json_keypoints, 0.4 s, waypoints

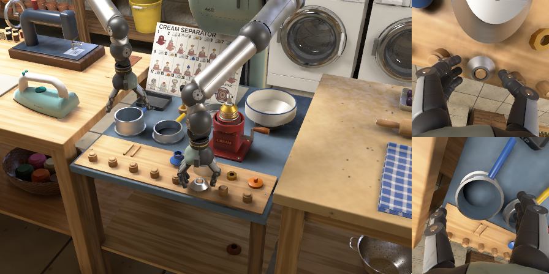R 457 -264 96, -1 0 -100, -58 82 1, 126, tips 0 -76 145, 23 74 146, 0 74 147, -23 74 146. L 689 123 30, 0 -2 -100, -24 97 -2, 69, tips 0 44 145, 23 -43 147, 0 -43 147, -23 -43 146. Base. Camera 1735 573 1010, -76 -31 -58, -37 93 -1
{"right": {"points": [457.6, -264.6, 216.5, 499.0, -323.9, 96.0, 415.0, -204.3, 96.9], "thumb": [0.0, -75.9, 144.9], "index": [23.0, 73.8, 146.5], "middle": [0.0, 73.6, 146.8], "ring": [-23.0, 74.0, 146.4]}, "left": {"points": [689.2, 125.3, 150.0, 678.1, 166.5, 29.3, 699.2, 79.8, 30.7], "thumb": [0.0, 44.0, 145.1], "index": [23.0, -43.2, 146.8], "middle": [0.0, -42.9, 146.8], "ring": [-23.0, -43.1, 146.2]}, "base": [0.0, 0.0, 0.000]}

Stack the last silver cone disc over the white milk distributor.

{"right": {"points": [457.4, -264.6, 216.6, 498.8, -323.9, 96.1, 414.8, -204.3, 97.0], "thumb": [0.0, -75.8, 144.9], "index": [23.0, 73.0, 146.7], "middle": [0.0, 73.3, 146.8], "ring": [-23.0, 74.0, 146.5]}, "left": {"points": [689.1, 126.0, 140.8, 678.4, 167.2, 20.1, 699.4, 80.7, 21.5], "thumb": [0.0, 44.3, 145.1], "index": [23.0, -43.3, 147.0], "middle": [0.0, -43.1, 146.8], "ring": [-23.0, -43.4, 146.2]}, "base": [0.1, 0.1, 0.000]}
